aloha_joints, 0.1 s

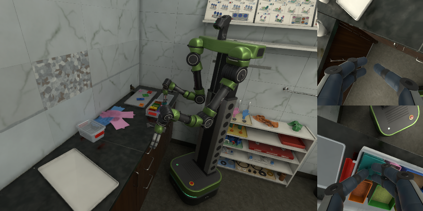R joints 43 -23 136 -35 -95 -121, 217 -427 79, 0 3 -100, 34 94 3, 4, tips 0 -11 145, 12 11 146, -12 9 146. L joints 1 23 95 19 -109 64, 666 231 149, 47 28 -84, -34 -82 -47, 12, tips 0 15 145, 12 -14 147, -12 -14 146. Torso joints 688. Base. Camera 1040 962 866, -42 -78 -46, -89 45 6
[0.011, 0.408, 1.656, 0.335, -1.894, 1.116, 0.10, 0.000, 0.015, 0.145, 0.012, -0.014, 0.147, -0.012, -0.014, 0.146, 0.744, -0.410, 2.366, -0.615, -1.653, -2.116, 0.03, 0.000, -0.011, 0.145, 0.012, 0.011, 0.146, -0.012, 0.009, 0.146, 0.688, 0.000, 0.000, 0.000]

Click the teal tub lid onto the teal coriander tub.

[0.011, 0.408, 1.656, 0.335, -1.894, 1.116, 0.10, 0.000, 0.016, 0.145, 0.012, -0.014, 0.147, -0.012, -0.014, 0.146, 0.745, -0.412, 2.360, -0.614, -1.647, -2.112, 0.00, 0.000, -0.003, 0.142, 0.012, 0.002, 0.142, -0.012, 0.004, 0.144, 0.688, 0.000, 0.000, 0.000]
